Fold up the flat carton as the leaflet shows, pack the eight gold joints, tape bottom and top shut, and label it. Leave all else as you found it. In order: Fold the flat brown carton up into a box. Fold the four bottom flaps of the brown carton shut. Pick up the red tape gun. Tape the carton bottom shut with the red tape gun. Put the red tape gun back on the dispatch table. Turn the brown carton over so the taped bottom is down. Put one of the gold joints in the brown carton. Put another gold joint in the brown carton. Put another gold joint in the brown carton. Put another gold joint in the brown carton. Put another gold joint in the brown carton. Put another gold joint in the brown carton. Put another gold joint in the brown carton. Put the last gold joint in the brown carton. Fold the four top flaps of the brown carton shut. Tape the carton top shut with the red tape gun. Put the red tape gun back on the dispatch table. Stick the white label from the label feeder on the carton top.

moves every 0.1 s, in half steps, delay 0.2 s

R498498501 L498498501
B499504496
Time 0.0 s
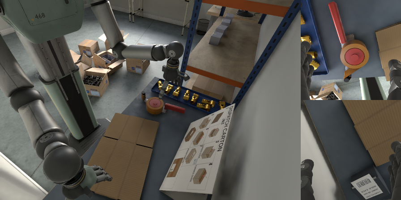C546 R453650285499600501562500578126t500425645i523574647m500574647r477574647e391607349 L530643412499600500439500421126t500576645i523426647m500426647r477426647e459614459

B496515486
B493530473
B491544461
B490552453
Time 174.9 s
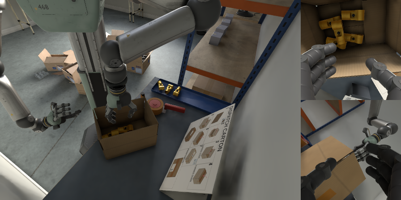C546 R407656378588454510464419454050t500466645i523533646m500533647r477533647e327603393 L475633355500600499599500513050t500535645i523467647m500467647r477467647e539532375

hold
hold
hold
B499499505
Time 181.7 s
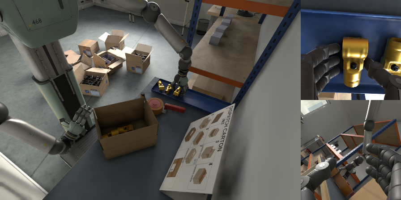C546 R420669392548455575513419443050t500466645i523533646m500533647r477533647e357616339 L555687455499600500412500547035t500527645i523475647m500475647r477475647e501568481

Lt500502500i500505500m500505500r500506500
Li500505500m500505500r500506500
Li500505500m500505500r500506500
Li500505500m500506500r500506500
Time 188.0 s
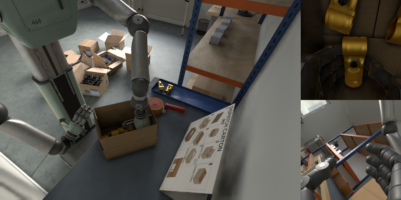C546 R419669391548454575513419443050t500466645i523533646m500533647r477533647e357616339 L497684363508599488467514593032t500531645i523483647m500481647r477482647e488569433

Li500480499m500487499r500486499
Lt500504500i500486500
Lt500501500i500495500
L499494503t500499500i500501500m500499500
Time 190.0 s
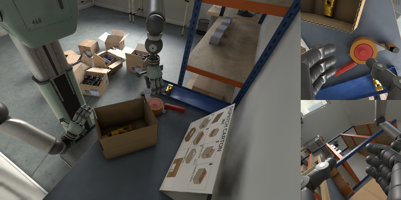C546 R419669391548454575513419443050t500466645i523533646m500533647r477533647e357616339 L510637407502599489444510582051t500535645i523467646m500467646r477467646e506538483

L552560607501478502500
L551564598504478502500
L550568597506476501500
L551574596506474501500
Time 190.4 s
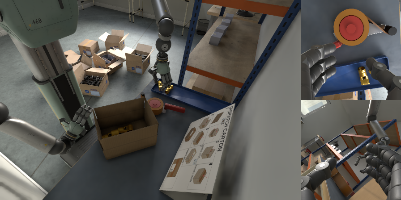C546 R420669392548455575513419443050t500466645i523533646m500533647r477533647e357616339 L522650431501600491431508572051t500535645i523467646m500467646r477467646e503545501

L552578593507476503500e493528514
L554578589508480502500e498528497
L555578583507486500500e500534486
L551574577507492500500
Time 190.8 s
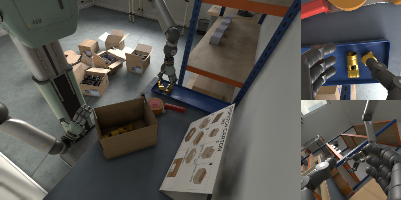C546 R420669392548455575513419443050t500466645i523533646m500533647r477533647e357616339 L534668452500600496419502558051t500535645i523467646m500467646r477467646e501551505

L531544547
L507512514502500499500
hold
hold
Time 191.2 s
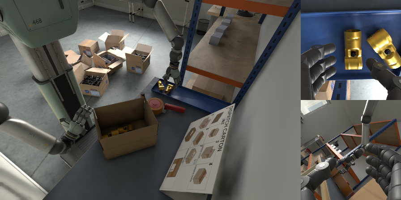C546 R420669392548455575513419443050t500466645i523533646m500533647r477533647e357616339 L542679464500600500417500555051t500535645i523467646m500467646r477467646e501556502

hold
hold
L499524496500490500500t500497500i500503500m500503500r500503500
L500546493500484500500t500495500i500505500m500504500r500505500
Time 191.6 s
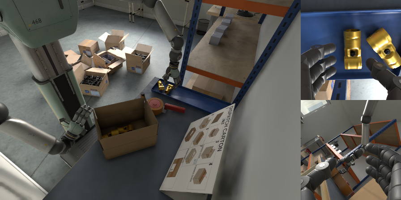C546 R420669392548455575513419443050t500466645i523533646m500533647r477533647e357616339 L541678463500600500417500555051t500535645i523467646m500467646r477467646e501556503

L497540492500488500500m500504500
L498518497t500495500i500505500m500504500r500505500
L497506499t500498500i500505500m500504500r500504500
Lt500501500i500505500m500504500r500504500
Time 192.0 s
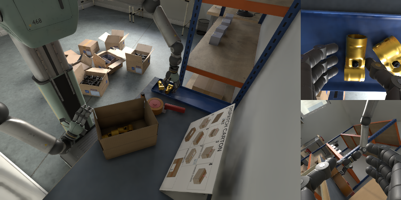C546 R420669391548455575513419443050t500466645i523533646m500533647r477533647e357616339 L542687462500600500412500548041t500530645i523472646m500472646r477472646e501562498

Li500504500m500504500r500504500
Li500504500m500504500r500504500
Li500504500m500504500r500504500
Li500504500m500504500r500504500
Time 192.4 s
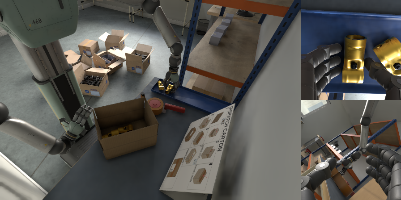C546 R420669392548455575513419443050t500466645i523533646m500533647r477533647e357616339 L542687462500600500413500548038t500531645i523477646m500476646r477477646e501562498

Li500504500m500504500r500504500
Li500504500m500504500r500504500
Li500504500m500504500r500504500
Li500504500m500504500r500504500
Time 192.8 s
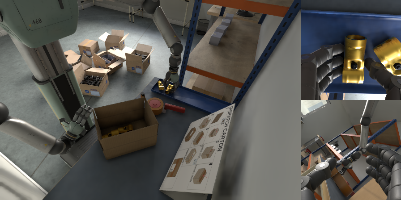C546 R420669392548455575513419443050t500466645i523533646m500533647r477533647e357616339 L542687462500600500413500548034t500532645i523481646m500481646r477481646e501562498

Li500505500m500504500r500504500
Li500505500m500504500r500504500
Li500505500m500504500r500504500
Li500499500m500499500r500504500
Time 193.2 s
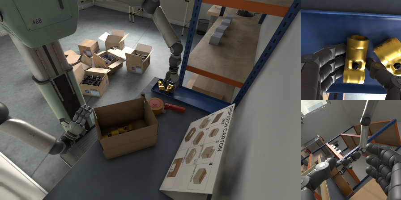C546 R420669392548455575513419443050t500466645i523533646m500533647r477533647e357616339 L542687462500600500413500548030t500532645i523485647m500484646r477486646e501562498

Lr500504500
Lr500504500
Lt500494499i500504499m500503499r500502499
Lt500486497i500509498m500508498r500505498
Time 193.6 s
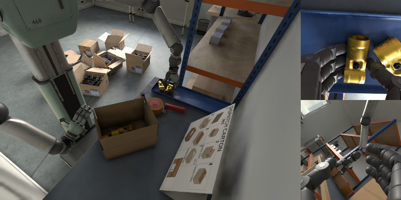C546 R420669392548455575513419443050t500466645i523533646m500533647r477533647e357616339 L542687462500600500413500548032t500533645i523485647m500484646r477489647e501562498

Lt500478494i500512496m500511497r500509496
Lt500479493i500512495m500511496r500510495
Lt500478493i500513495m500511496r500512495
Lm500512496
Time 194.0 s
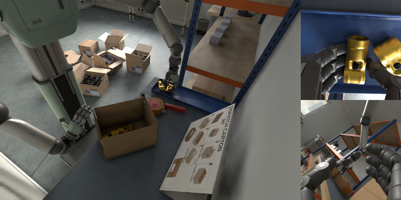C546 R420669392548455575513419443050t500466645i523533646m500533647r477533647e357616339 L542687462500600500413500548026t500530645i523487647m500486646r477489647e501562498

hold
hold
L498488501
L498476501
L497452499
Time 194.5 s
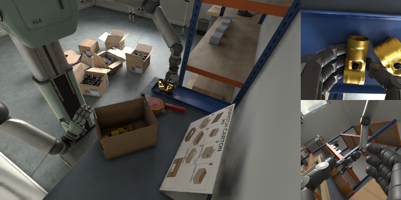C546 R420669392548455575513419443050t500466645i523533646m500533647r477533647e357616339 L542686462500600500413500548026t500530644i523487647m500486647r477489647e501562498

L496430493500498500500
L484414465496488508500e509456506
L469406432492478517500
L461406416492478520500
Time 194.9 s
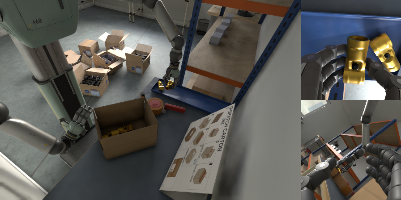C546 R420669392548455575513419443050t500466645i523533646m500533647r477533647e357616339 L540673459498600498411499545026t500530644i523487647m500486647r477489647e501554503

L456410412492482520500
L450412411492486517500
L446416411493490514500
L442420409493494512500e510476467
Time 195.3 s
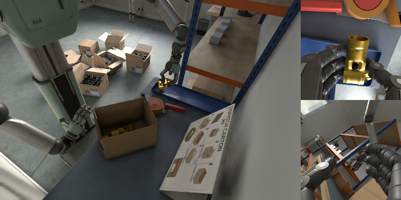C546 R420669391548454575513419443050t500466645i523533646m500533647r477533647e357616339 L530651437484598489406488532026t500530644i523487647m500486647r477489647e503548500

L439424408494498509500e512472461
L437430405494504506500
L434436404496512505500
L432442401498520501500
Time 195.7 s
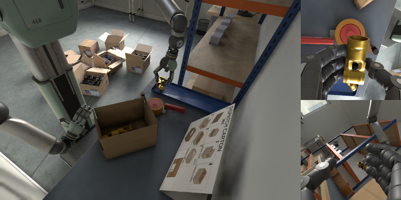C546 R420669392548455575513419443050t500466645i523533646m500533647r477533647e357616339 L517635416478596485407484533026t500530644i523487647m500486647r477489647e505543493

L428452399501528497500e506474405
L426466393503540493500e496460375
L425484391507552488500e488464355
L433512398511562483500e468490339
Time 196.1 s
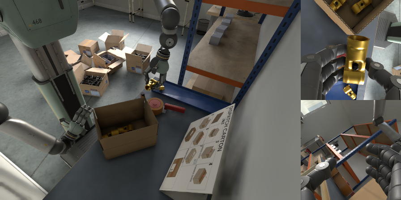C546 R420669392548455575513419443050t500466645i523533646m500533647r477533647e357616339 L504627396477597491415485551026t500530644i523487647m500486647r477489647e506537472

L439540408511570481500t500480494m500512495r500513494e448500335
L452572424514576478500
L469596442514572481500
L491620482509544489500
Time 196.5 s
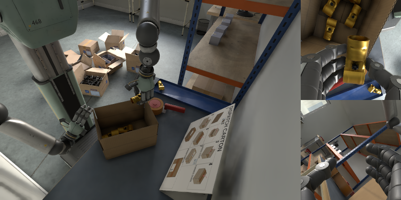C546 R419669391548454575513419443050t500466645i523533646m500533647r477533647e357616339 L492635376491599509450488586026t500530644i523487647m500486646r477489647e496536438

L511632517
L518632534
L513624530e482576495
L506606520
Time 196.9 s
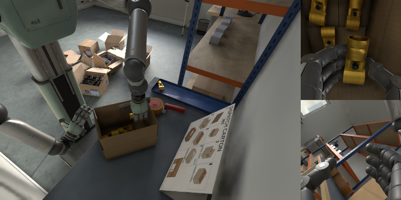C546 R419669391548454575513419443050t500466645i523533646m500533647r477533647e357616339 L492663375498599515467485593026t500530644i523487647m500486646r477489647e489552427

L503578508499500498500
L501550504
L501528504
hold
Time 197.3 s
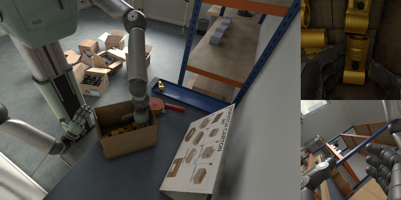C546 R419669391548454575513419443050t500466645i523533646m500533647r477533647e357616339 L493683378498599515467486593026t500530644i523487647m500486646r477489647e484565425

hold
L501498504
L501498504
Lt500485496i500510497m500509497r500510496
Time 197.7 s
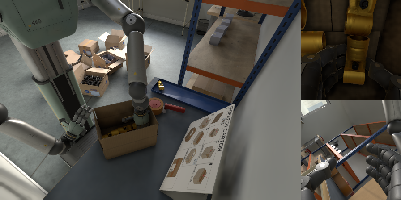C546 R419669391548454575513419443050t500466645i523533646m500533647r477533647e357616339 L493684378499599514467486593026t500530644i523487647m500486646r477489647e483566425

Lt500495499i500503499m500503499r500503499
Lt500501500i500500499m500499500r500499500
Li500500499
Lt500501500i500500499r500499500
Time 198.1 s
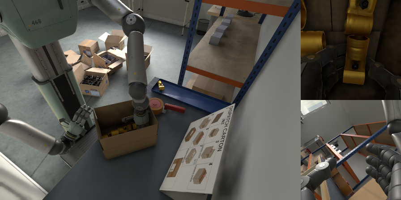C546 R419669391548454575513419443050t500466645i523533646m500533647r477533647e357616339 L493684378499599515467486593029t500531645i523485647m500485647r477489647e483566425

Lt500501500i500499500m500500499r500498500
Lt500503500i500498500m500497500r500496500
Lt500507500i500492500m500491500r500491500
Lt500512500i500486500m500484500r500485500
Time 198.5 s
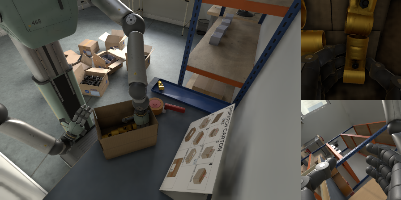C546 R419669391548454575513419443050t500466645i523533646m500533647r477533647e357616339 L493684378499599515467486593031t500532645i523484647m500483647r477487647e483566425

Lt500514500i500483500m500486500r500483500
Lt500512499i500485499r500487500
Lt500510499i500493499m500494500
L498494504i500498500m500498500
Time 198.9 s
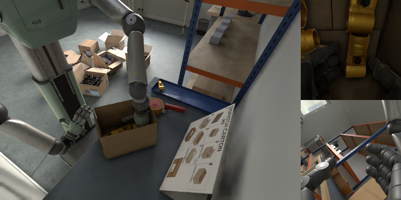C546 R419669391548454575513419443050t500466645i523533646m500533647r477533647e357616339 L493683378499599515467486593057t500543645i523468647m500469647r477470647e483566425

L497474507r500498500
L498450504t500502500i500501500
L501424487t500501500
L499404477t500499500i500501500e511440491
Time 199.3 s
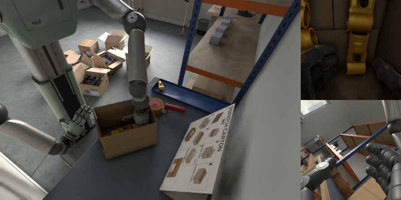C546 R419669391548454575513419443050t500466645i523533646m500533647r477533647e357616339 L493676378499599515467486593064t500548644i523466647m500467647r477467647e486562426

L486392504t500497500e530424521
L473392539t500494500e546422551
L483390525t500494500e528420532
L497394499500500500500t500495500e501420502
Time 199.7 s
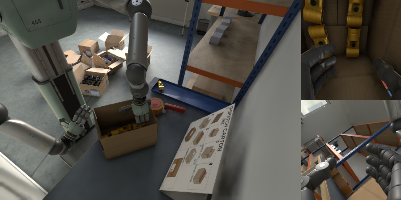C546 R419669391548454575513419443050t500466645i523533646m500533647r477533647e357616339 L490653379499599514467486593060t500545645i523467647m500467647r477467647e493546432

L508398519501500497500t500496501e511420524
L518404560498498494500t500498501e526410564
L526424593494488492500t500499500e535424597
L530438610493476490500t500499500e536448613
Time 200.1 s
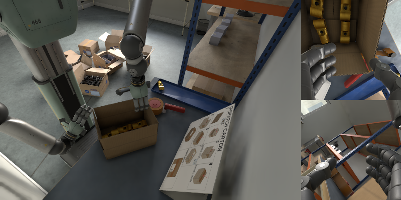C546 R419669391548454575513419442050t500466645i523533646m500533647r477533647e357616339 L493632386503599512465489593056t500541645i523467647m500467647r477467647e496527440

L532470618492460488500t500498500e534482619
L537498617491448489500t500497500e528504625
L536526613490444492500t500497500e521524623
L534548605488448493500t500497500e514546618
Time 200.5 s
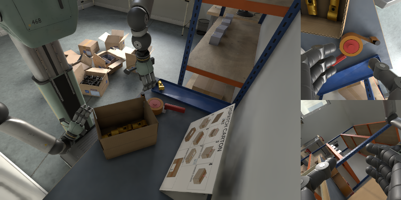C546 R420669392548454575513419443050t500466645i523533646m500533647r477533647e357616339 L500626409507599508440498580055t500539645i523467647m500467647r477467647e504521467

L531564602489450495500t500497500
L531572594492452498500t500497500
L533578589493454500500e491568588
L534584588494456502500
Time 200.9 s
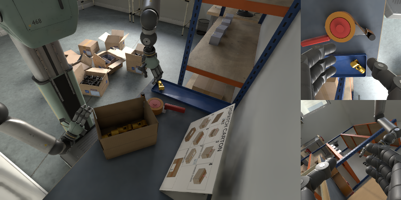C546 R420669392548455575513419443050t500466645i523533646m500533647r477533647e357616339 L508642433508600503412506548052t500536645i523467647m500467647r477467647e505532492

L535586585494458502500
L535584582495458503500
L537584581496458505500e478552550
L539582580496458505500e479552540
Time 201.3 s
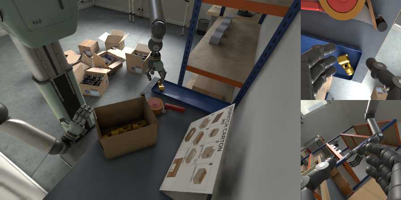C546 R420669392548455575513419443050t500466645i523533646m500533647r477533647e357616339 L515659450505600501402505520051t500535645i523467647m500467647r477467647e501544508

L541580583496456505500
L539570577496458505500
L524540547498474504500
L506512516
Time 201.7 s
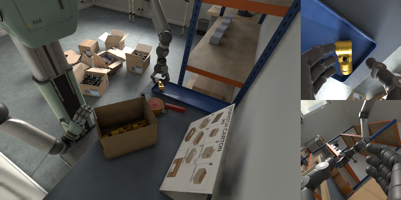C546 R420669392548455575513419443050t500466645i523533646m500533647r477533647e357616339 L524677468500600500401500487051t500535645i523467647m500467647r477467647e497553515

hold
L496496498
L497500499t500498500i500502500m500502500r500502500
L500524500t500495500i500505500m500505500r500505500
